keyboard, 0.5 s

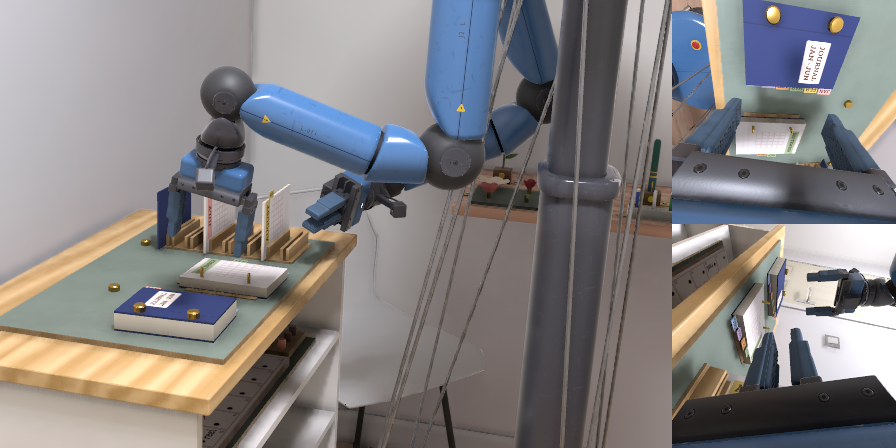R -17 450 1604, -58 16 -80, 19 -93 -32, 18. L -170 420 1378, -14 97 19, -95 -19 25, 94. Base. Camera 1412, 1 27 96, 100 -4 0

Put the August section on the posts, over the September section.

R> d12 r44 w42 i15 q13 j7
